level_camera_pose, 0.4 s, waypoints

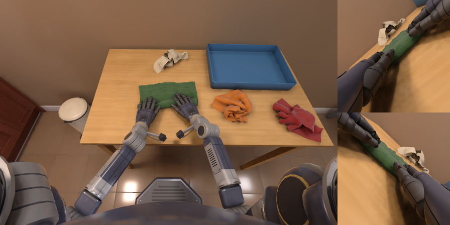R 69 696 393, -14 93 35, -37 -38 85, 30, tips 55 104 74, 27 143 97, 4 155 101, -18 145 97, -40 123 85. L -92 694 366, 5 93 37, -12 37 -92, 29, tips 56 -104 75, 26 -143 97, 4 -153 102, -18 -145 97, -40 -123 85. Base. Head 0 60. Camera 1522, 0 87 50, 100 0 0
R517674348486593535463462585030t500500500i500500500m500500500r500500500l500500500 L477674342505593537488537408029t500500500i500500500m500500500r500500500l500500500 B500500500 E500500

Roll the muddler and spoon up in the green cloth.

R517674351486593535463462585030m501502498l500499500 L477674344505593537488537408029
